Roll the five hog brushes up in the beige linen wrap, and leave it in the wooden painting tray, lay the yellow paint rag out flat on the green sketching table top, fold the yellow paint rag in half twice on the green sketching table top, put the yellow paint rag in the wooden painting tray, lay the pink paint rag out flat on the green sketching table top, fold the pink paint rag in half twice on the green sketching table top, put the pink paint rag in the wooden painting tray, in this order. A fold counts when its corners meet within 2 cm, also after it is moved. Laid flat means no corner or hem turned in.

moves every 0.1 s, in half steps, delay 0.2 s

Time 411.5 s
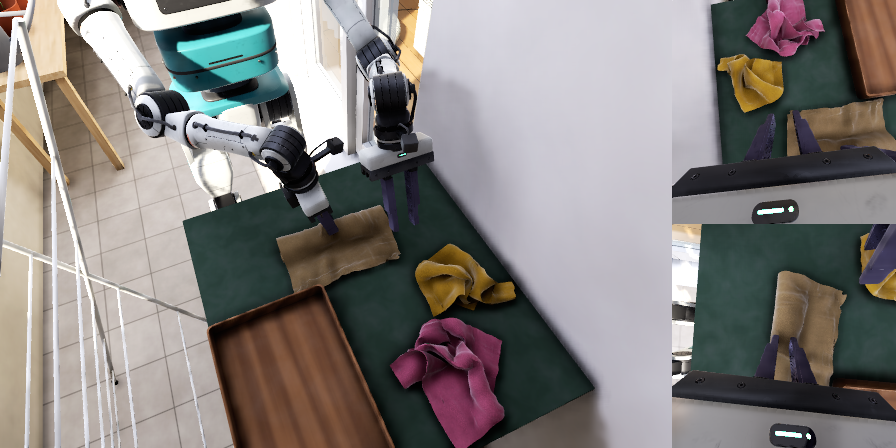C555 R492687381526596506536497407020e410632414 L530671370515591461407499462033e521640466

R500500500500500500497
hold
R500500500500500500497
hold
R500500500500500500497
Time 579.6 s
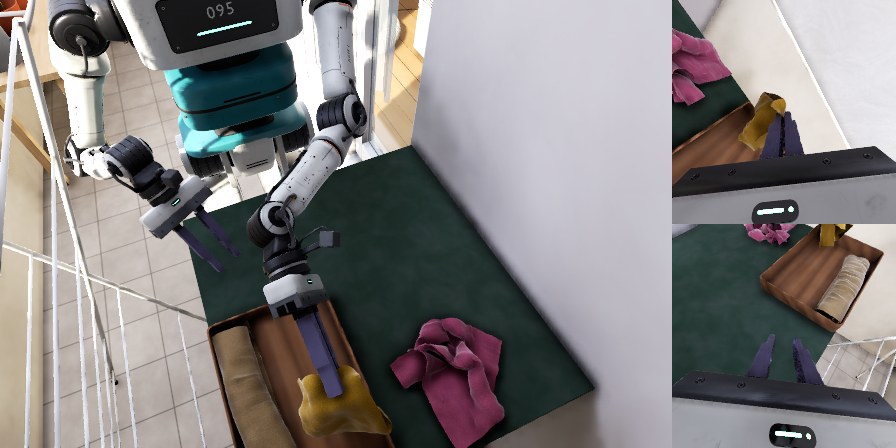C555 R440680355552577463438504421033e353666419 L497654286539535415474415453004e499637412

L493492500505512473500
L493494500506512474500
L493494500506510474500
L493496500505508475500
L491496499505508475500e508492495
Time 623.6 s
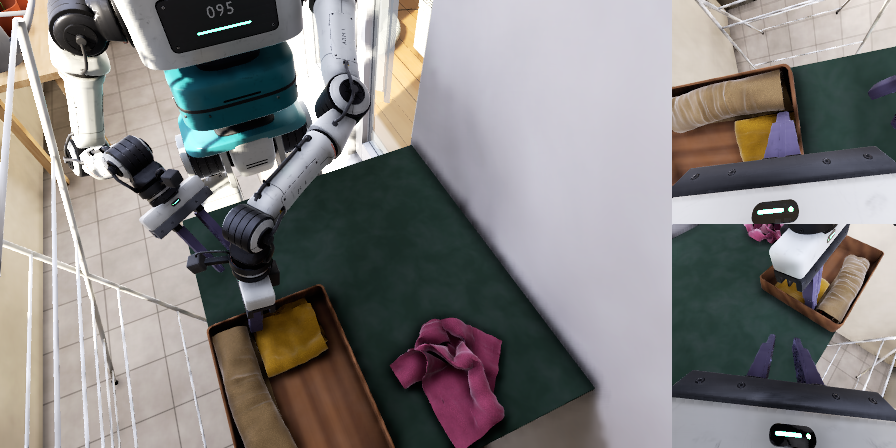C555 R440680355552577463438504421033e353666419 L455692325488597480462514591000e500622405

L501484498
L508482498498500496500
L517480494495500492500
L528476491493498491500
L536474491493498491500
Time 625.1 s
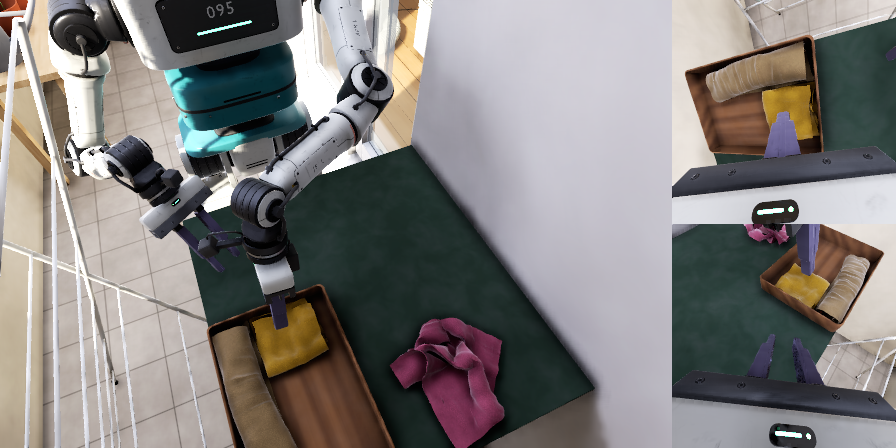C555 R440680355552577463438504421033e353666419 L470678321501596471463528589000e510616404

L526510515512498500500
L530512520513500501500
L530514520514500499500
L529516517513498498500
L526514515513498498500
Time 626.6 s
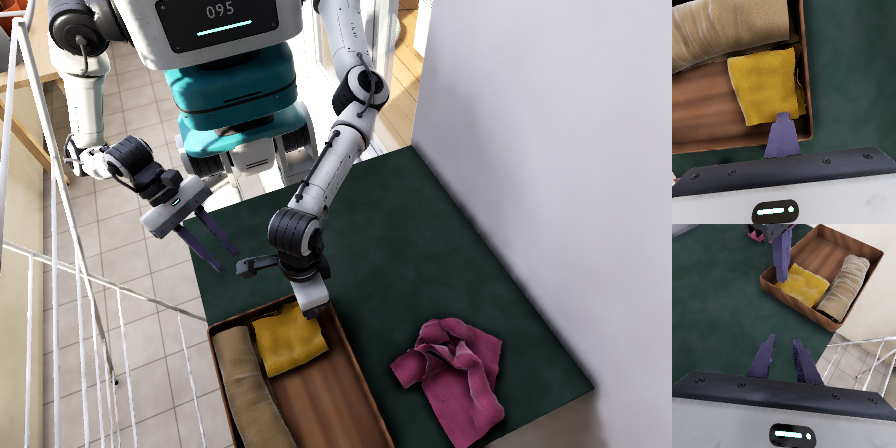C555 R440680355552577463438504421033e353666419 L483690331502600495462505592000e508618404

L493506503
L493506503
L493506503
L493502503
L495502504
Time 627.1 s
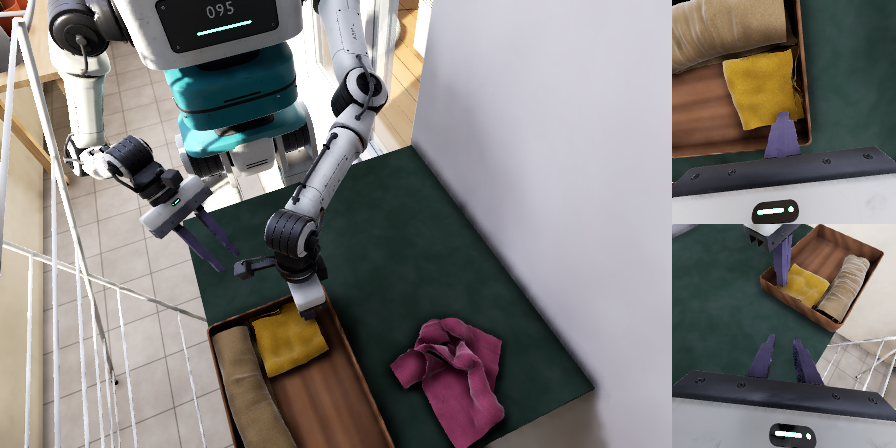C555 R440680355552577463438504421033e353666419 L481692332502600495462505592000e507619405

L495502504
L495502504
hold
L498500503
L499500502
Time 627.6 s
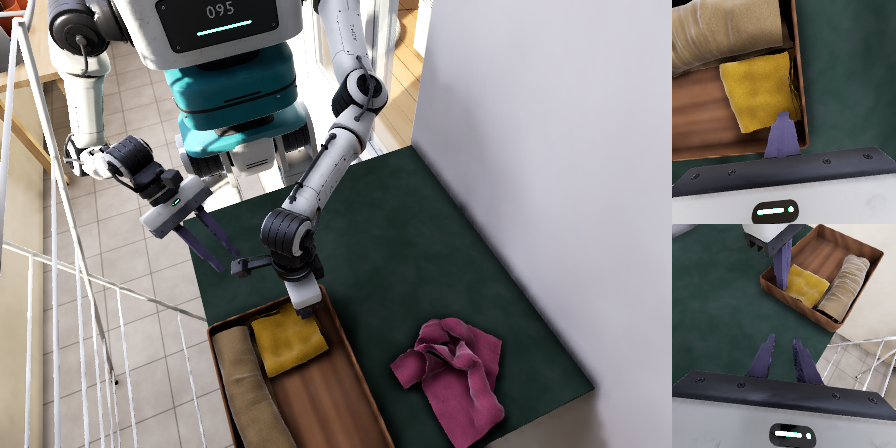C555 R440680355552577463438504421033e353666419 L480692332502600495462506592000e507620405

hold
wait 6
L500498500
L500496500
L500492500
L500490500
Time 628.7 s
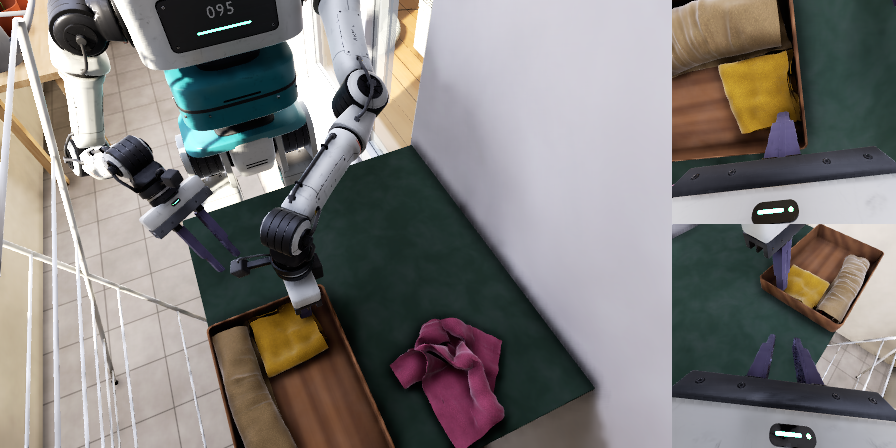C555 R440680355552577463438504421033e353666419 L479692333502600495462505592000e508620405

L500488500
L501484498
L504480493495498497500
L509476489489494496500e524492503
L514472485487494495500e527490505
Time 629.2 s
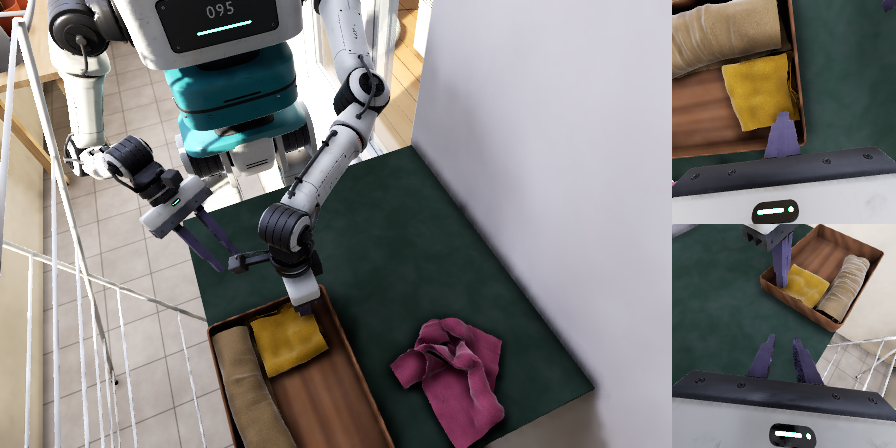C555 R440680355552577463438504421033e353666419 L479689333502600495462505592000e508619405

L517466480486494496500e524488503
L519464476486494496500
L520464477487494495500
L519470479487494495500
L514474480486496496500
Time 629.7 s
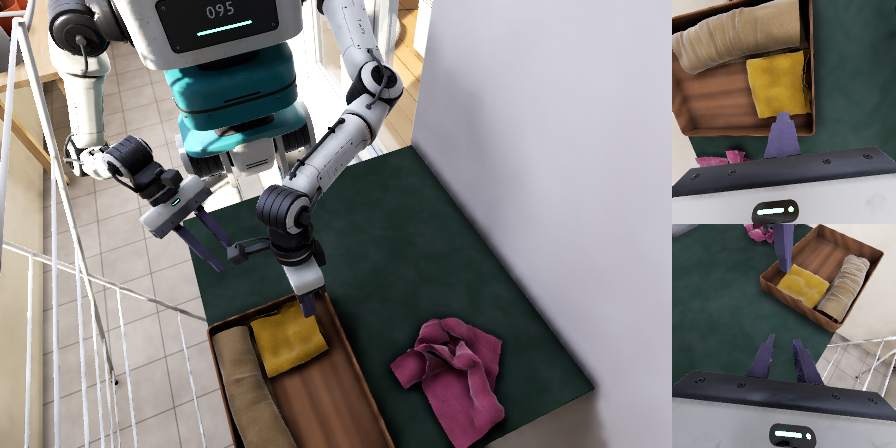C555 R440680355552577463438504421033e353666419 L483681328507598483458518589000e514616406

L509486489
L504496498498498499500
L500500500
hold
L501500498498500499510
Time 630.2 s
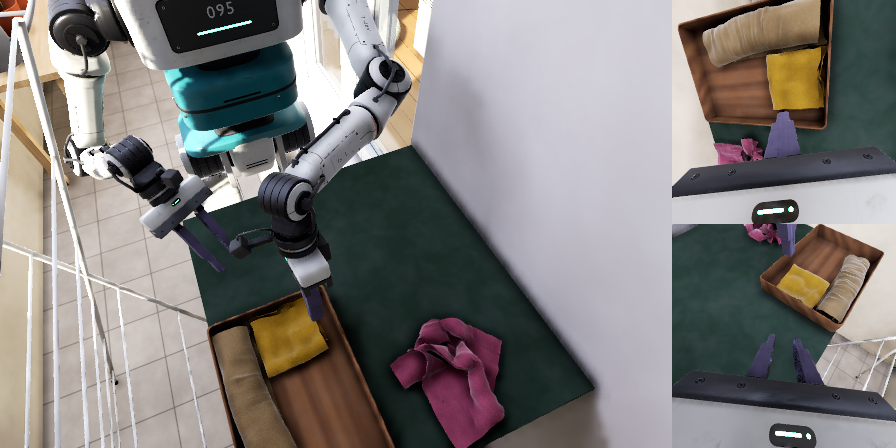C555 R440680355552577463438504421033e353666419 L486675324510596475455527585000e517615406

L509500493495500497507
L517498487490502497509
L523498481489502496500
L527498479489500496500
L527498479489500496500
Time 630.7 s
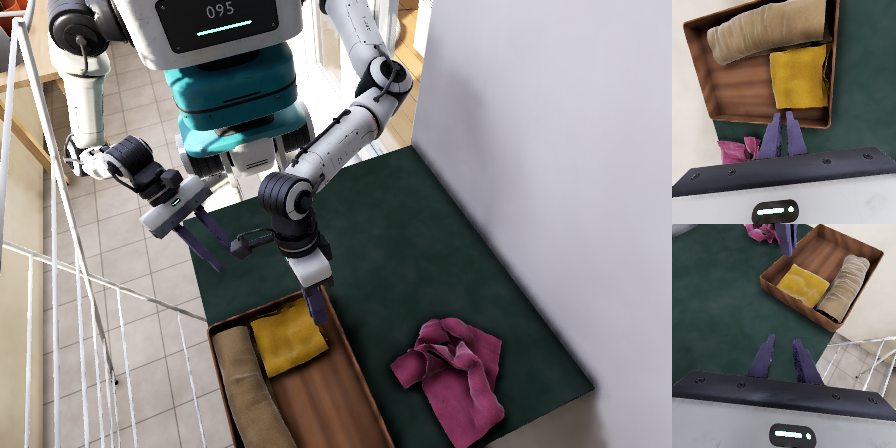C555 R440680355552577463438504421033e353666419 L488675323512595471456531584010e519615407

L529496478487500495506
L532496477487500495500
L532496477489500496510
L531498479489500496500
L533498480487500495504
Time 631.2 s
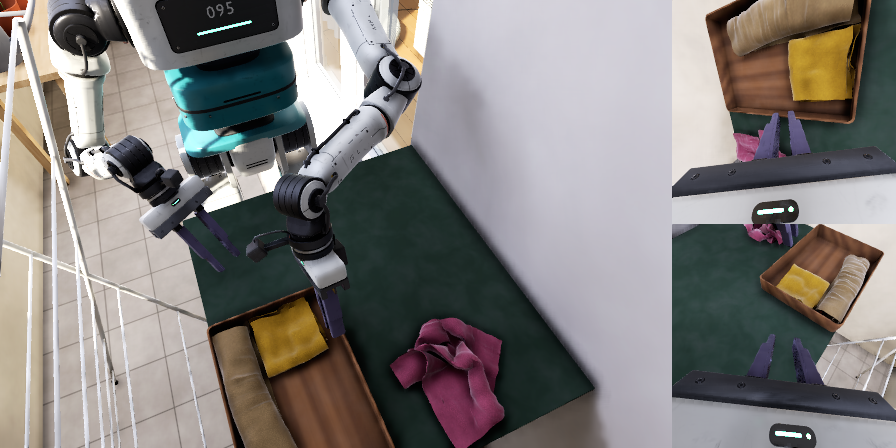C555 R440680355552577463438504421033e353666419 L496674317516590460458543580016e523616408

L532502482487500495500
L533506484487502495504
L536514486487502495500
L539520486485502494504
L537524485485502494500
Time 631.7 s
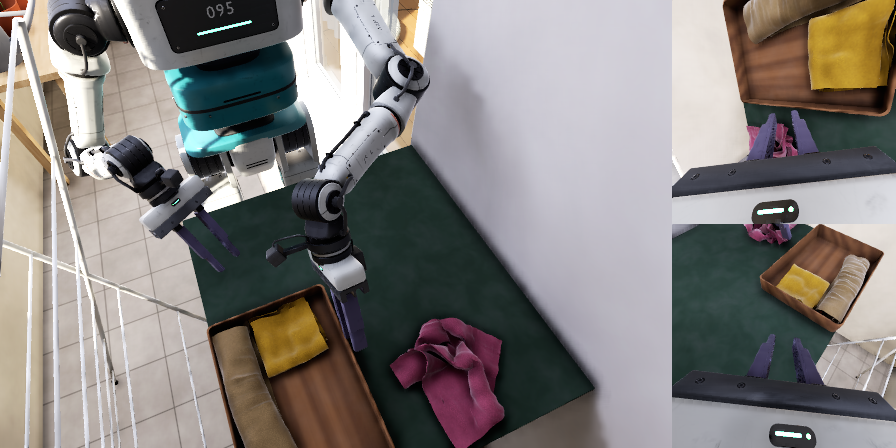C555 R440680355552577463438504421033e353666419 L505675311520584450461554575028e527617411

L535526488487502495504
L531524491487504495500e519512516
L528524491487504495500
L520522493489502496500
L515522495493502496500
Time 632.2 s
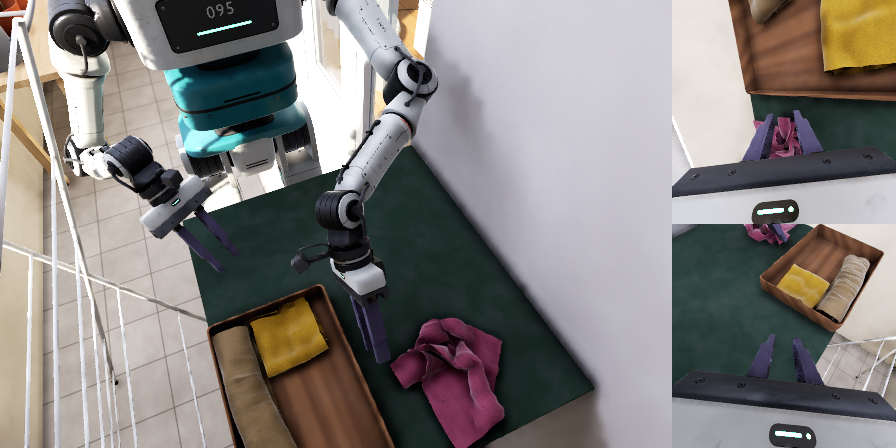C555 R440680355552577463438504421033e353666419 L515681308523576439466565568036e532622416

L512520495495502497500
L512520495494502499503
L509516496494502499500
L507514497495502497500
hold
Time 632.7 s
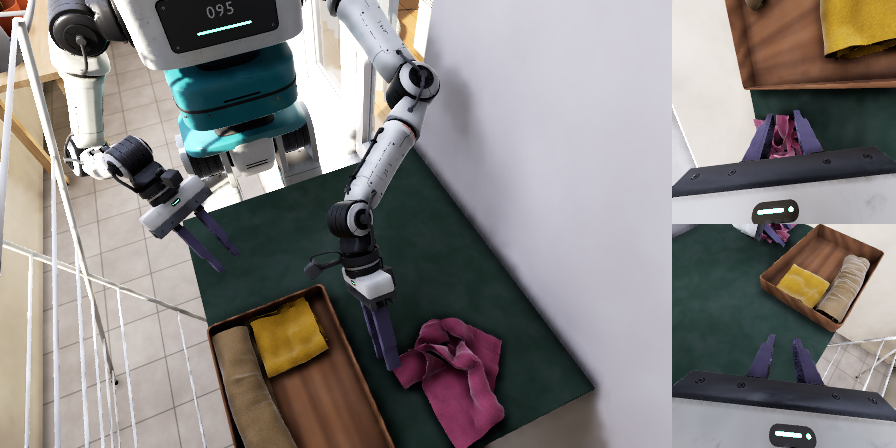C555 R440680355552577463438504421033e353666419 L519687306524570433469571563036e534626418

L502502501498500499503
hold
hold
hold
hold
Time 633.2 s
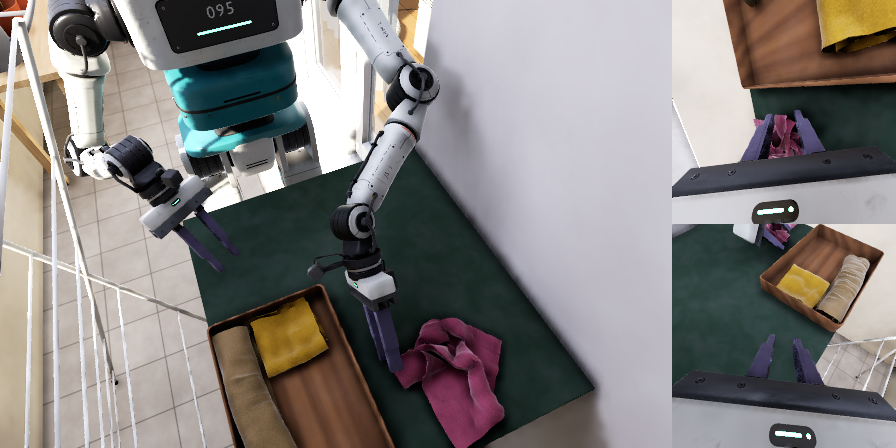C555 R440680355552577463438504421033e353666419 L520689306525568431471573562039e534627419

hold
hold
hold
L501500498
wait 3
L501500494498500499500
L504500489497500498497
L506500485496500500500
L506500485496500500500
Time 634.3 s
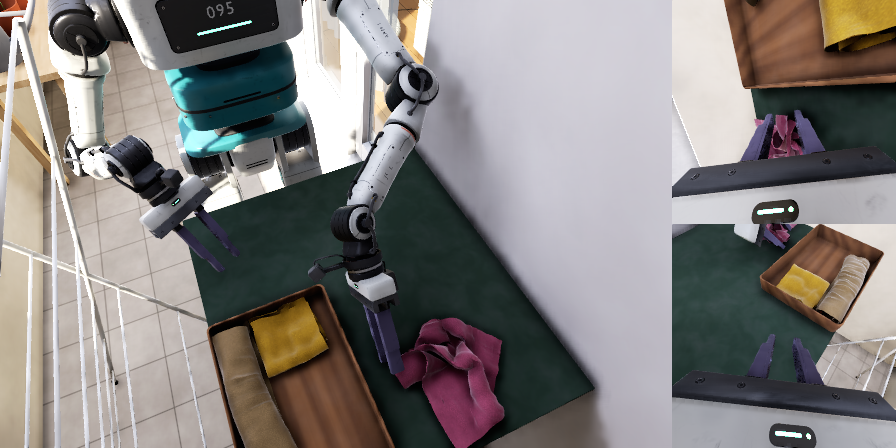C555 R440680355552577463438504421033e353666419 L520689305525567431471574561039e533627419

L506500482497500498500
L506500482497500498500
L507500484495500497500
L506500485
L504502489496500500497
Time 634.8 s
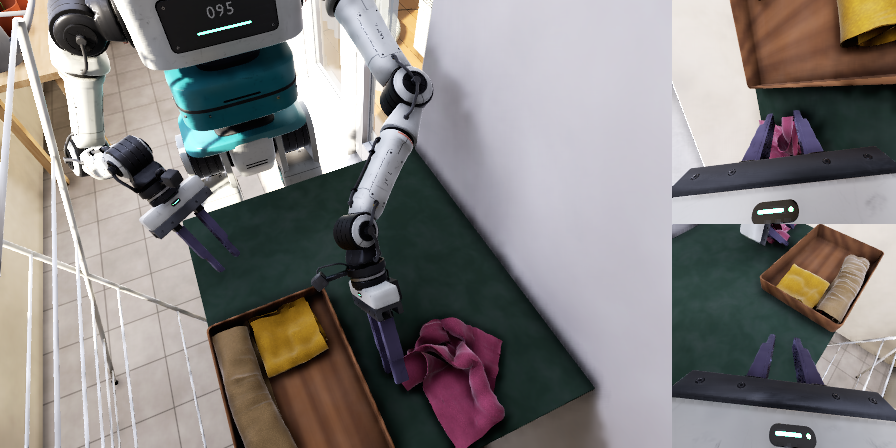C555 R440680355552577463438504421033e353666419 L522689300526564428472577558036e531627418

L504500493496500500491
L501504498497500498500
L500504500498500499484
L498506503
L499506506500500500494
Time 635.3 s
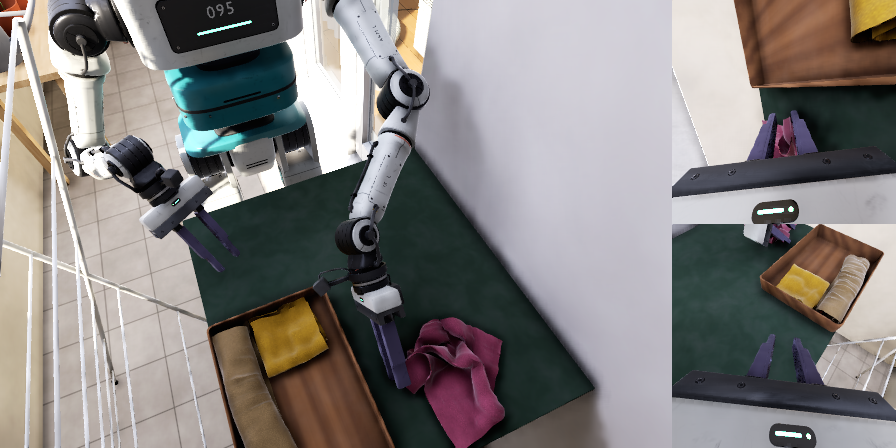C555 R440680355552577463438504421033e353666419 L523689298527561426473579555020e529628417

L499508506
L497508505500500500494
L497506505
L497504505500500500494
L498504503
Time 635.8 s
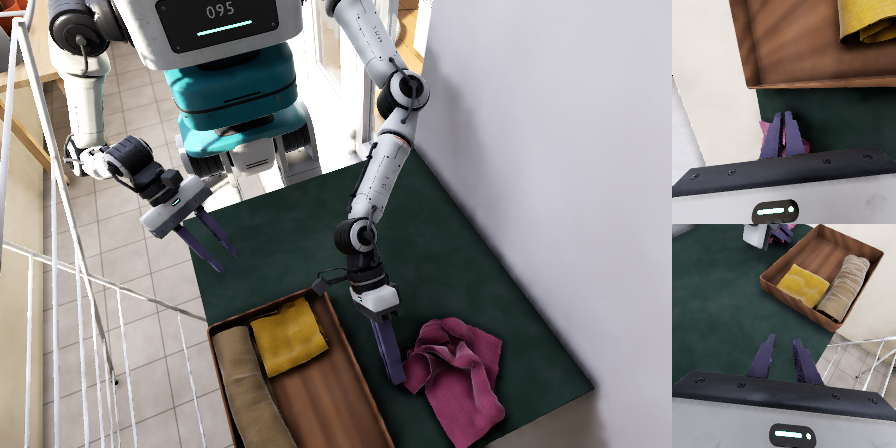C555 R440680355552577463438504421033e353666419 L523691300527561426473579555006e529630418

L499504502
hold
hold
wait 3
L502488501500496504500
L502474501498490511500
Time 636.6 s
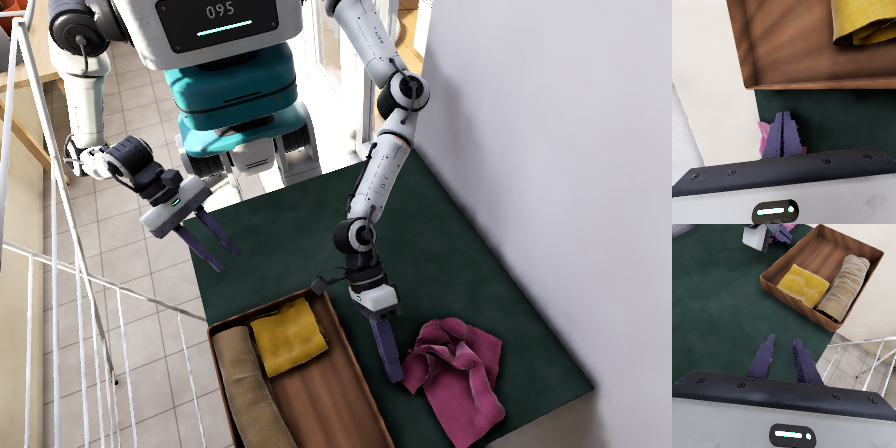C555 R440680355552577463438504421033e353666419 L522692300527561426473579555002e529630418

L504466500497488512500
L503462499497490512500
L503458499498490511500
L503456499498488511500e510478494
L502458501499488513500
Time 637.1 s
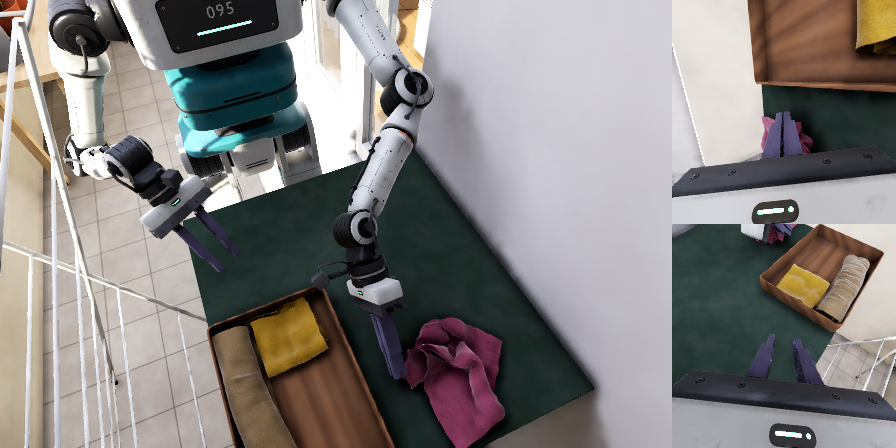C555 R440680355552577463438504421033e353666419 L523685300527562427463577552002e531628418

L502460501499488513500
L500460500495486516500
L500458500490482520500
L499458502488480523500
L501458503489478522500
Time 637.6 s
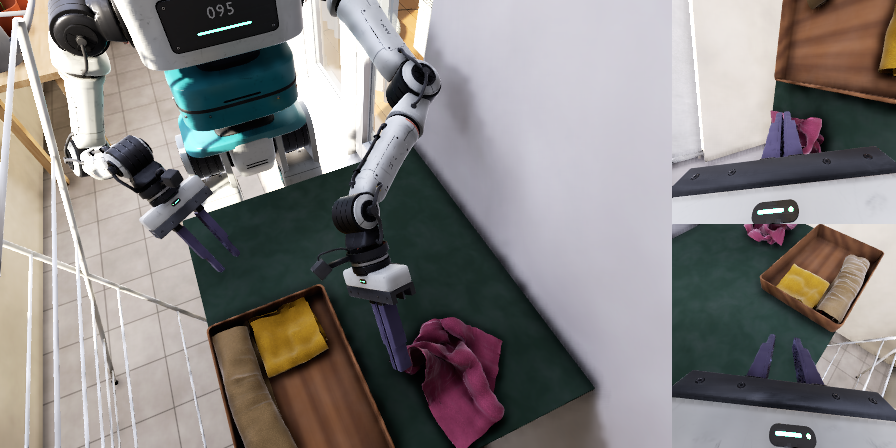C555 R440680355552577463438504421033e353666419 L523673301528564429448572545002e534624418

L501456503489478522500
L499454502488480521500
L500456504488480521500
L498456503489480522500
L498458503489480522500
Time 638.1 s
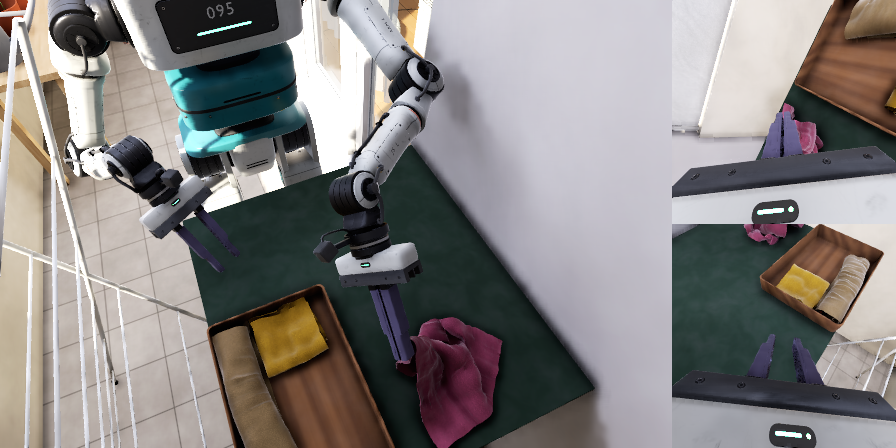C555 R440680355552577463438504421033e353666419 L523661301528562427426563525002e535623418

L498460503489480522500
L498464503488480523500
L498466503488480523500
L501470503489480522500e498496496
L501476503490480520500e498496496
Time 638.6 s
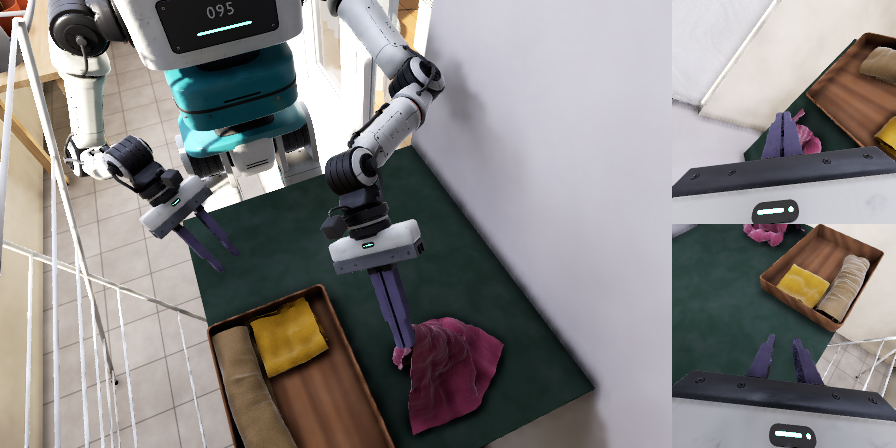C555 R440680355552577463438504421033e353666419 L523650302529561426412547504002e535623418

L499486502495488513500
L498496499498496503500
hold
hold
hold
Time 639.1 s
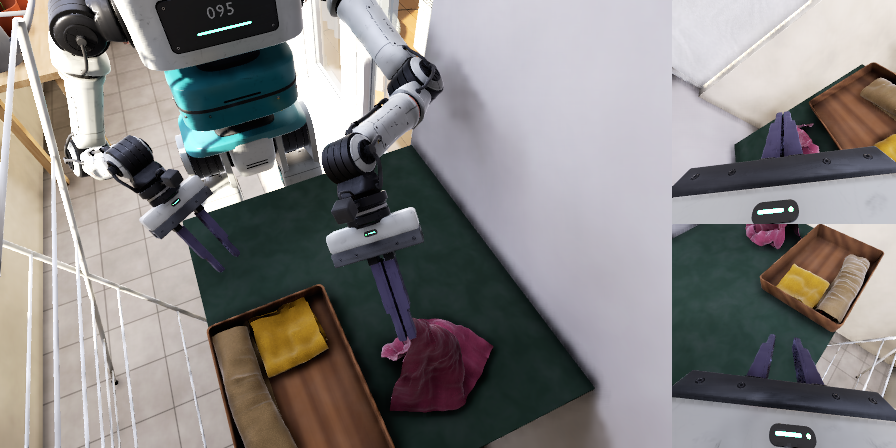C555 R440680355552577463438504421033e353666419 L522645303530560426406534489002e534623418

hold
L501490503494492510500
L500478507488484523500
L500470507486480527500
L502468508487480525500
L499466509487480525500
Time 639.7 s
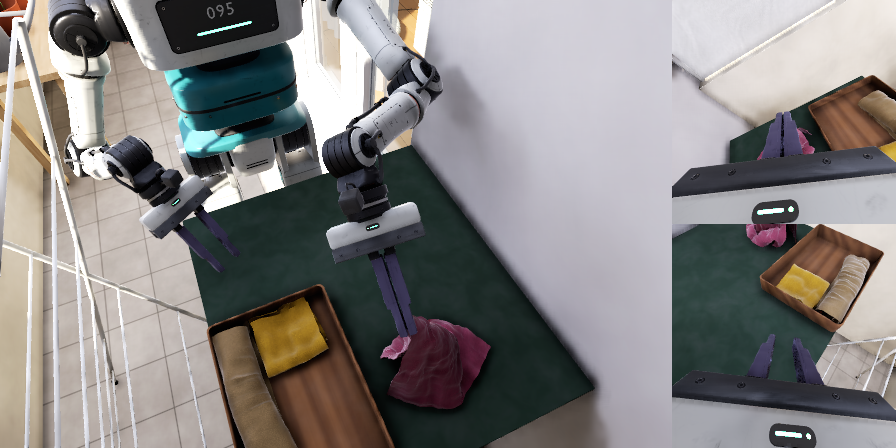C555 R440680355552577463438504421033e353666419 L522643304530560425405526482002e534624418

L499464509486480524500
L499460509486480524500
L501460510487482525500
L500460512487480525500
L500460512487480525500
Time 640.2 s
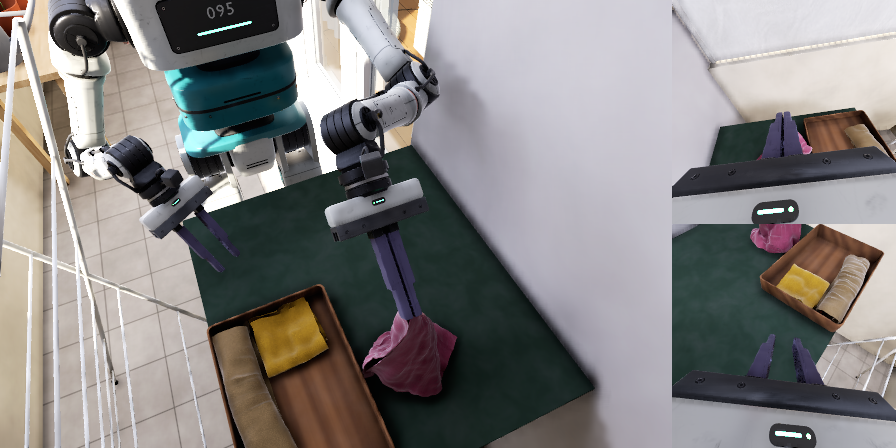C555 R440680355552577463438504421033e353666419 L522632306530557424408497461002e533625418

L501460510487480525500
L500462512486480524500
L497466512486480524500e495498497
L498468511487482525500
L498470511487482525500
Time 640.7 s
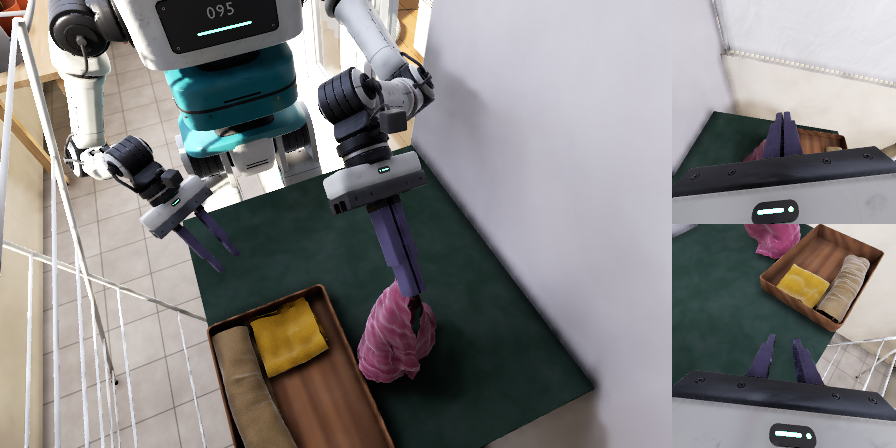C555 R440680355552577463438504421033e353666419 L522621309531555422421470447002e531626417

L497474512487480525500
L496478514487482522500
L496480514488486521500
L495480513488488521500
L494480515487486522500
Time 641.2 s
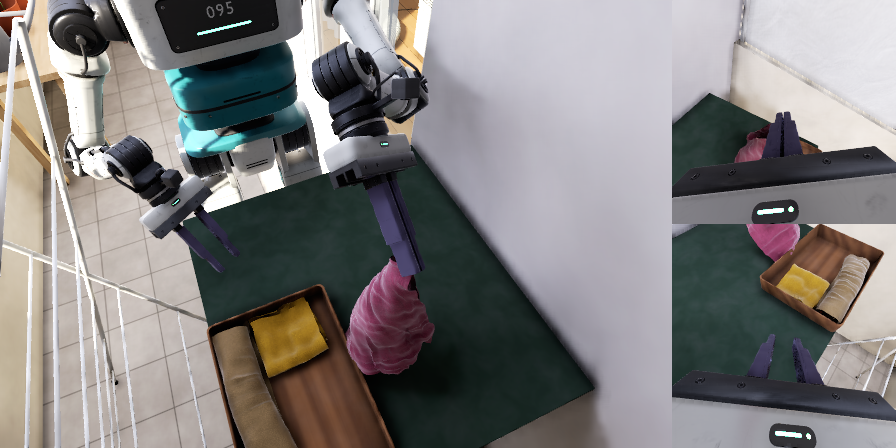C555 R440680355552577463438504421033e353666419 L522614313532552421440447440002e529627416

L494482518487486522500
L493482519488486521500
L493482519488486521500
L493482519486488520500
L493484519488488521500
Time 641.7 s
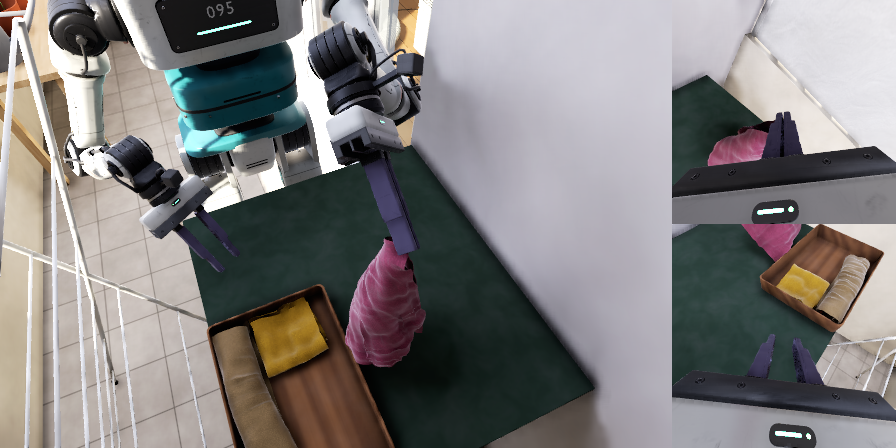C555 R440680355552577463438504421033e353666419 L520608318532549419461429441002e526630416

L493486519488486521500e491508499
L492486518487486522500
L493486519488486521500
L494486518488488521500
L495488516488488521500
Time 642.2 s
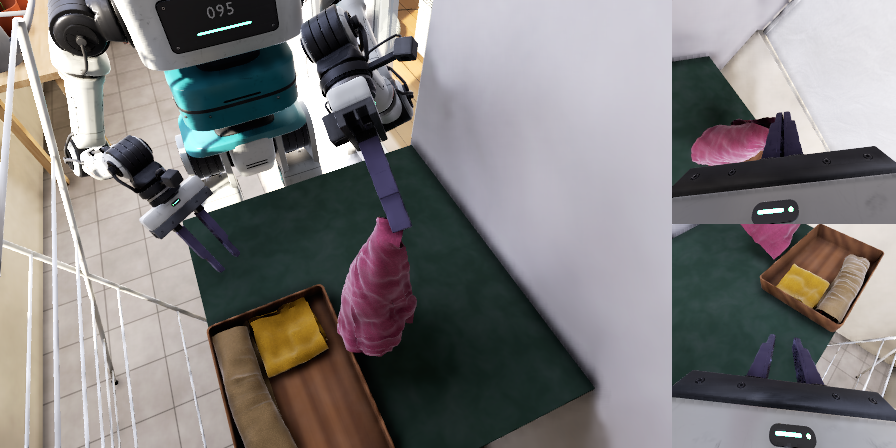C555 R440680355552577463438504421033e353666419 L518604323532546417483417447002e522633416

L495488516487486522500
L496488514487486522500
L495490513488486521500
L497492510489488519500
L499494506491492511500
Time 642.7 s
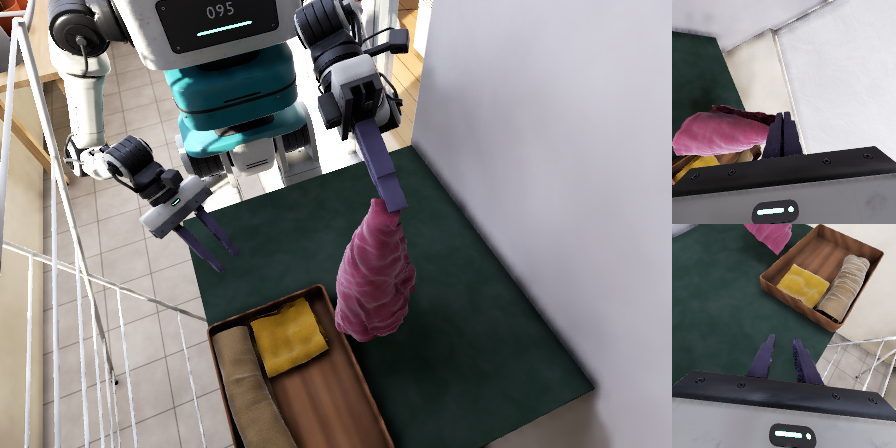C555 R440680355552577463438504421033e353666419 L516601327534542416507410458002e517636416

L501498503
hold
hold
hold
hold
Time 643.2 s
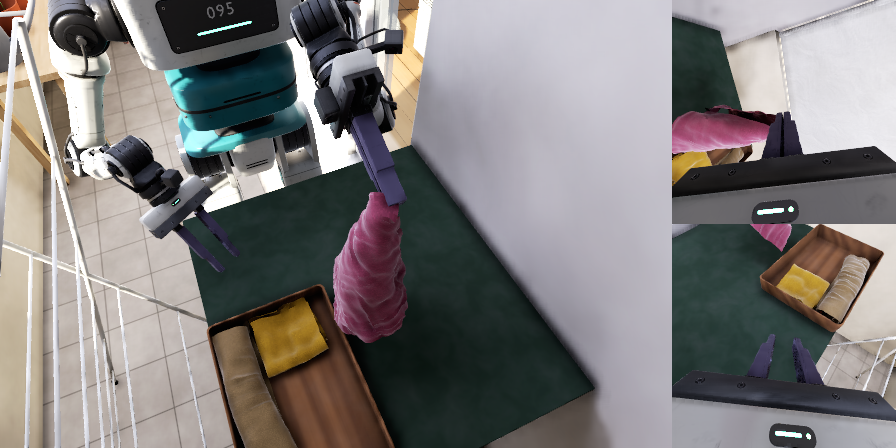C555 R440680355552577463438504421033e353666419 L516600328535540416515409463002e514638416

hold
hold
hold
B499500500
B493500500
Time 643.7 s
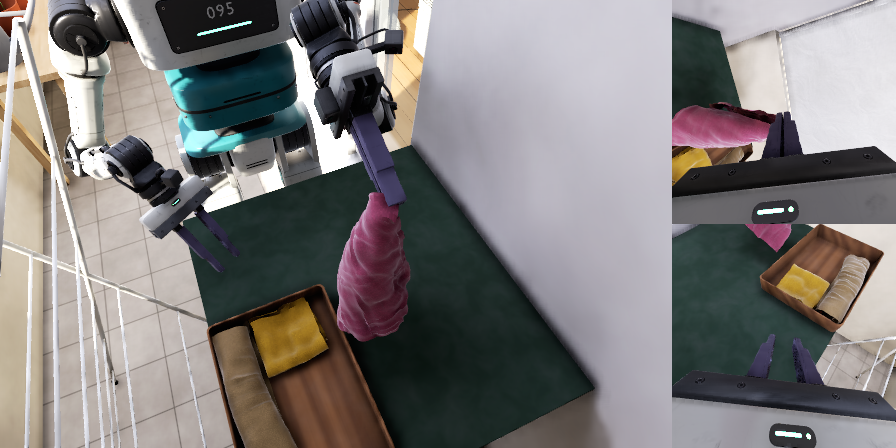C555 R440680355552577463438504421033e353666419 L516600328535541416515409462002e514638416

B480500500
L498498503499500502500 B465500500
B453500500
B446500500
B445500500
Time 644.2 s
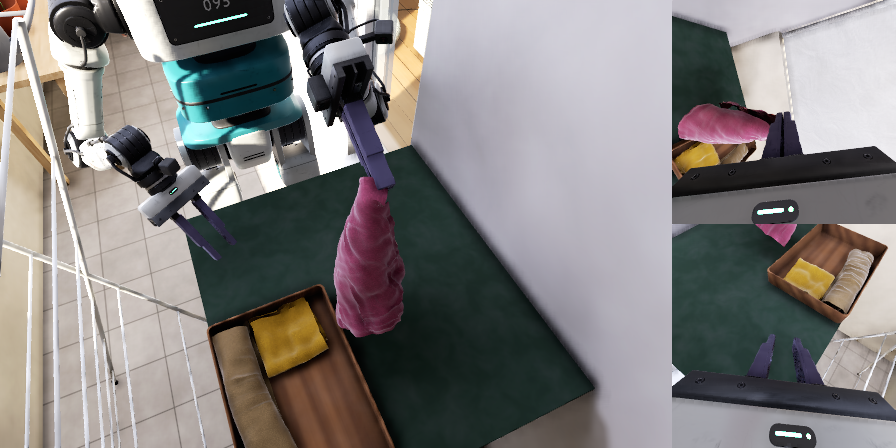C555 R436680365552577464438505421033e350666427 L512600338535541416516409462002e511638423

B450500500
B459500500
L502502497 B473500500
B488500500
hold
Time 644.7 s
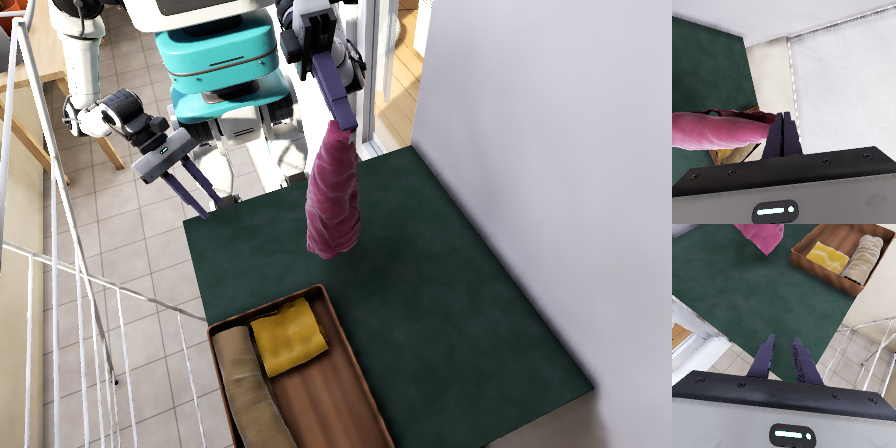C555 R426680390552577463438504421033e340666452 L502600363535540415516409463002e501638449

hold
hold
hold
hold
hold
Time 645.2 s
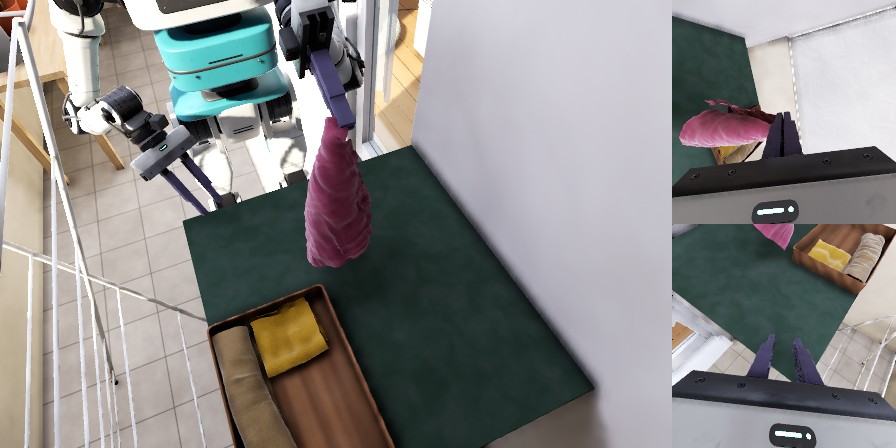C555 R426680391552577463438504421033e339666455 L502600364535541416516409462002e500638452

hold
hold
hold
hold
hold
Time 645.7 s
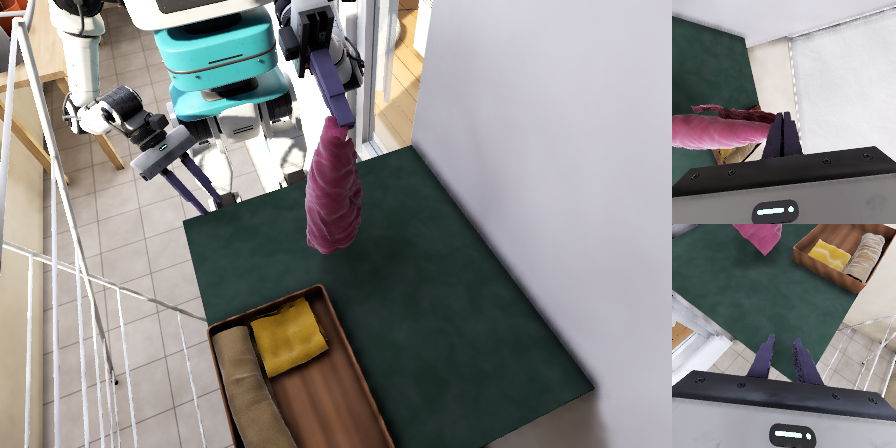C555 R425680391552577463438504421033e339666455 L501600364535541416516409463002e499638452

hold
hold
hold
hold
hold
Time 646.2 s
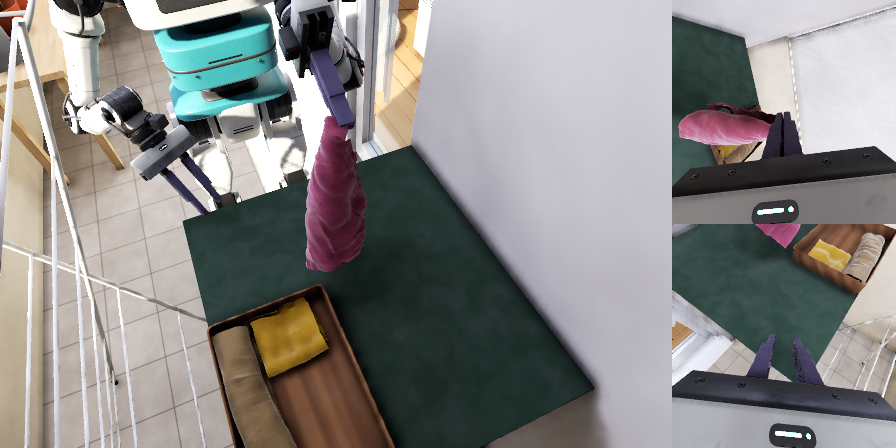C555 R425680391552577463438504421033e339666455 L501600364535541416516409463002e499638452

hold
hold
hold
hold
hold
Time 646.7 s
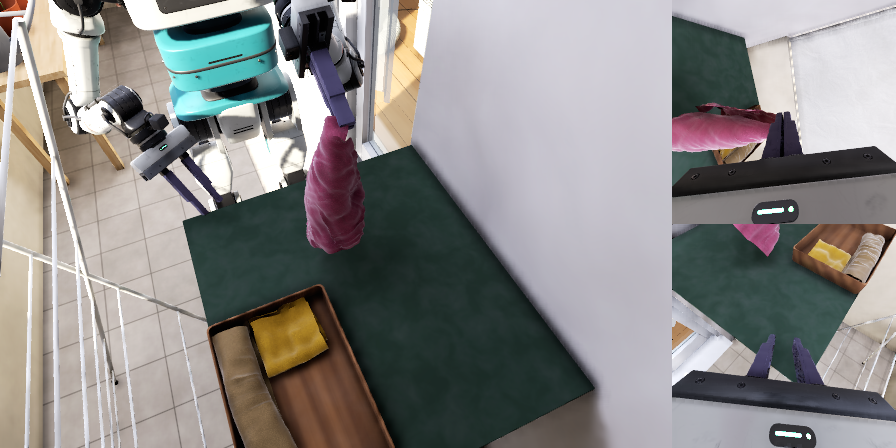C555 R425680391552577463438504421033e339666455 L501600364535541416516409463002e499638452

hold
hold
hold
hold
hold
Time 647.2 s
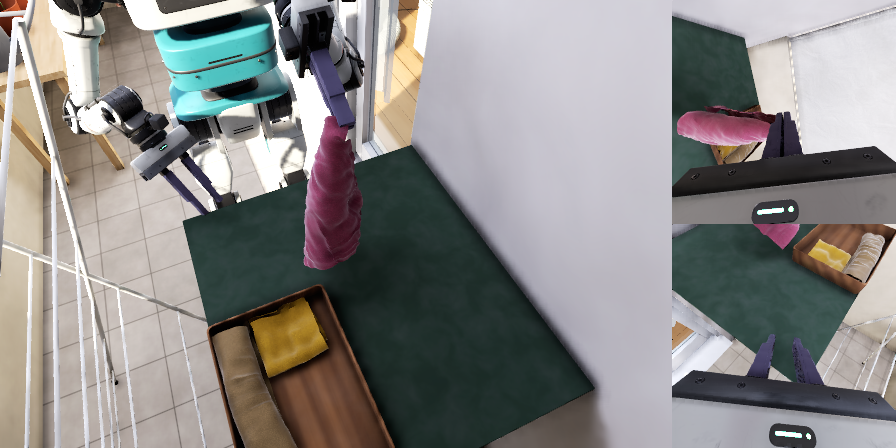C555 R425680391552577463438504421033e339666455 L501600364535541416516409463002e499638452

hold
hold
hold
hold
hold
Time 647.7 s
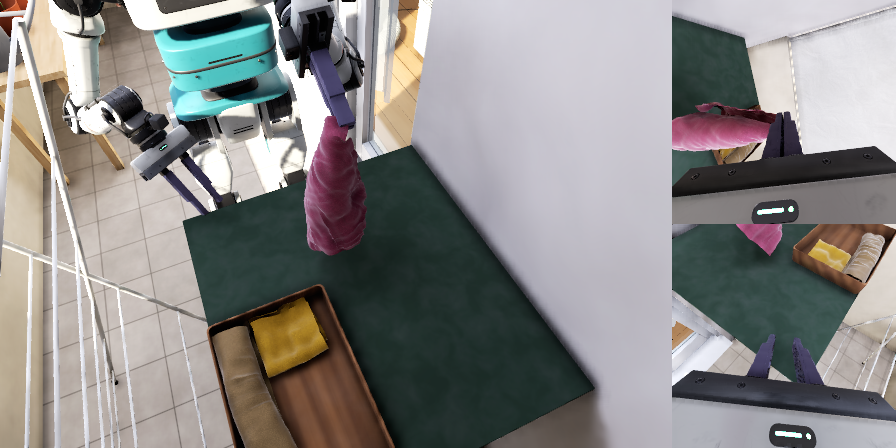C555 R425680391552577463438504421033e339666455 L501600364535541416516409463002e499638452

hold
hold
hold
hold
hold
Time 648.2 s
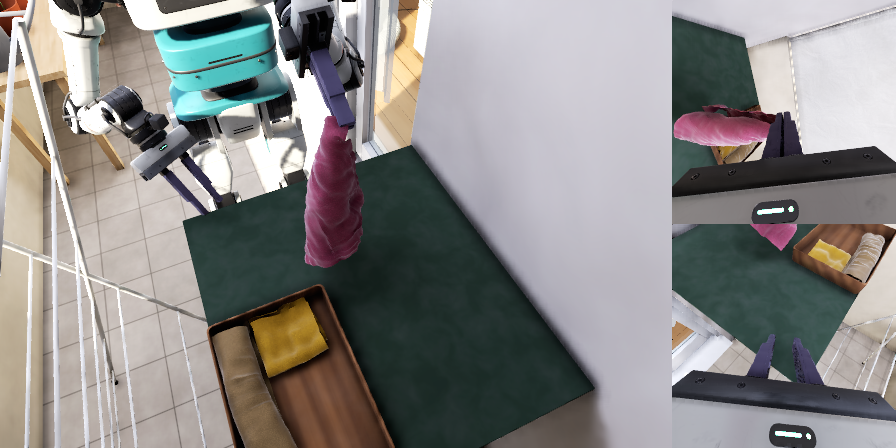C555 R425680391552577463438504421033e339666455 L501600364535541416516409463002e499638452

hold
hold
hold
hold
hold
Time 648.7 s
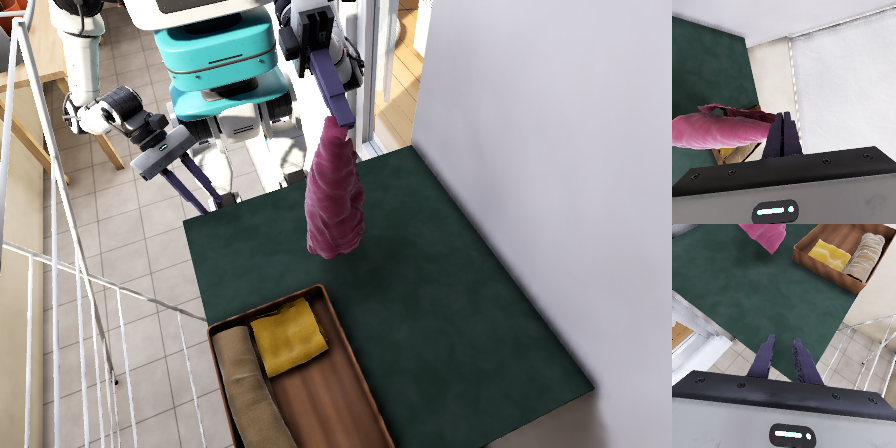C555 R425680391552577463438504421033e339666455 L501600364535541416516409463002e499638452

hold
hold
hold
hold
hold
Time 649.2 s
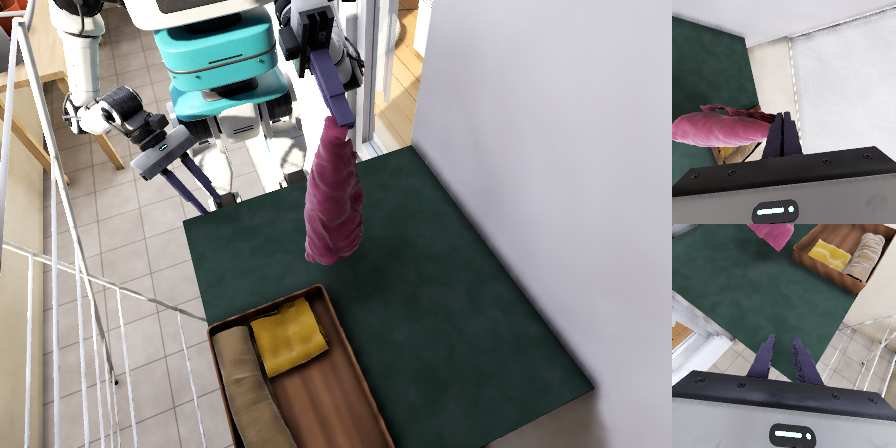C555 R425680391552577463438504421033e339666455 L501600364535541416516409463002e499638452

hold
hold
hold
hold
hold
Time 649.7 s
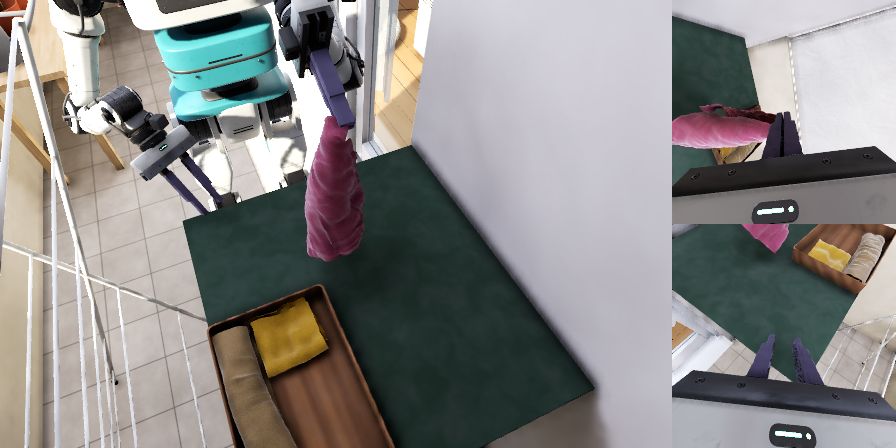C555 R425680391552577463438504421033e339666455 L501600364535541416516409463002e499638452

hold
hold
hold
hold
L494500499502508492500
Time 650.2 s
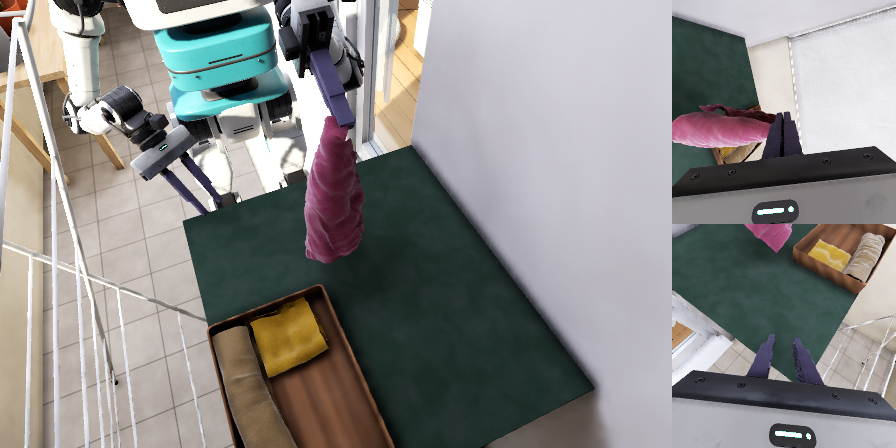C555 R425680391552577463438504421033e339666455 L501600364535541416516409463002e499638452

L490500497506516485500
L489498496507518484500
L484498495505518484500
L482500494505518484500
L484500495506518482500
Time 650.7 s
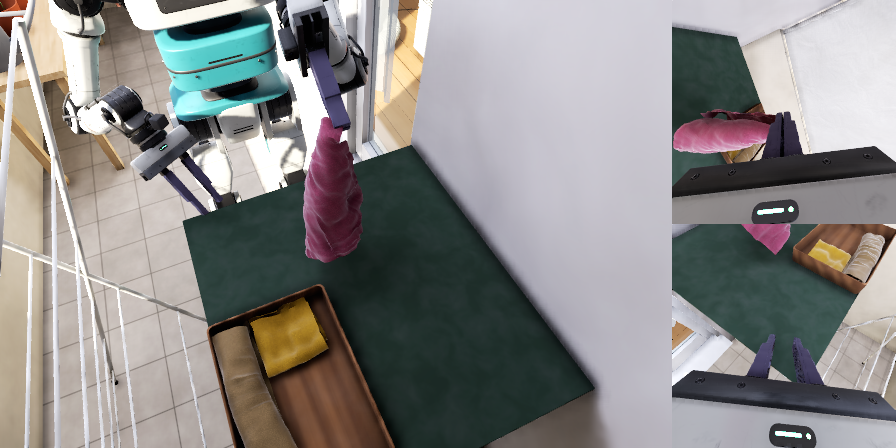C555 R425680391552577463438504421033e339666455 L499600363530541414502409458002e502637452

L484500495507520484500
L481500496507520484500
L481500496506518482500
L482500494506518482500
L481500493507518484500
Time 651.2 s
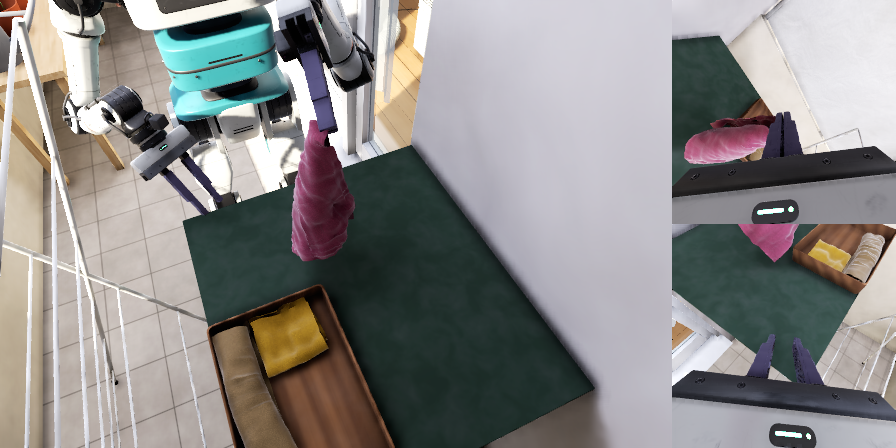C555 R425680391552577463438504421033e339666455 L495600362521542412482413454002e505636452

L480500495507518484500
L481500496506520482500
L481500496506520482500
L482500494507518484500
L482500494507518484500e515478495
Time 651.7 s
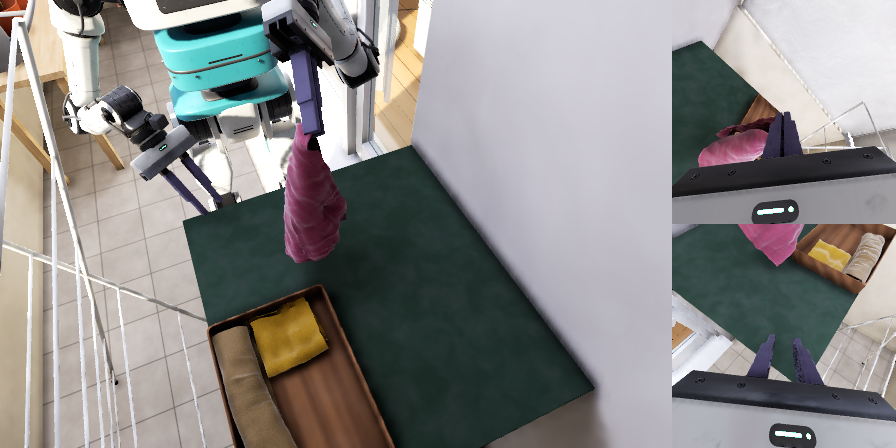C555 R425680391552577463438504421033e339666455 L489600361512545411458421455002e508633452

L483500497506518482500
L483500497506518482500
L484502495507518484500
L486502496506518485500
L486500496503520483500
